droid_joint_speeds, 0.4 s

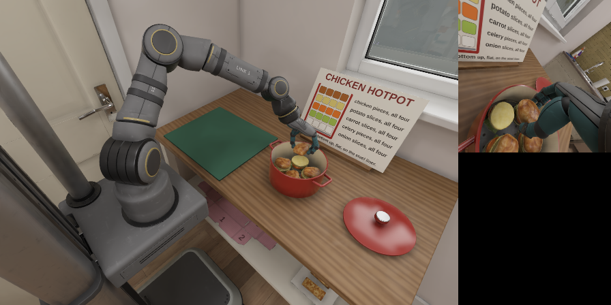R joints -35 45 -58 100 7 33 59, 516 -167 122, 0 0 -100, 31 -95 0, 38, tips 12 14 104, 18 65 105, 3 64 105. Torso joints 572. Base. Camera -33 -431 625, 49 56 -67, 72 -69 -4

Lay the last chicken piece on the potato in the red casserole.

[0.14, 0.26, 0.17, -0.19, 0.10, -0.05, 0.08, 0.71, 0.000, 0.000, 0.000, 0.000, 0.000, 0.000, 0.000, 0.000, 0.000, 0.000, 0.000, 0.000, 0.000]
